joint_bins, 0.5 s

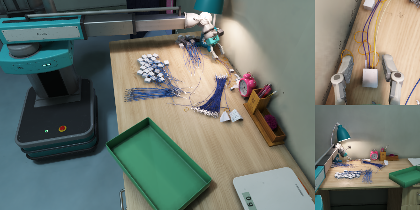R joints -84 225 230 -39 -68 -106, 263 991 39, 62 31 -72, 34 -93 -11, 39. Torso joints 380. Camera 1204 479 765, -66 13 -74, 20 98 -1

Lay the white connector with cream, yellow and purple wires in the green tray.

128 135 135 155 100 116 133 128
